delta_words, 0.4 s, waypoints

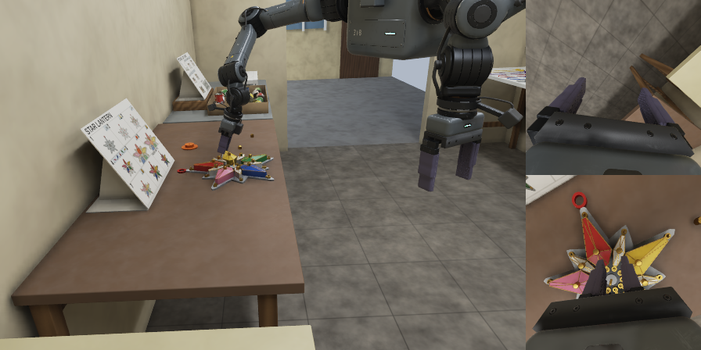R -166 465 1363, -33 94 7, 22 0 98, 29. L 337 301 668, 0 100 0, -89 0 -46, 94. Base. Camera 545, -1 39 92, 100 4 0

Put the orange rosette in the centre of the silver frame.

R right 0 tipaway 0 L right 1 up 1 tipleft 1 B451396546
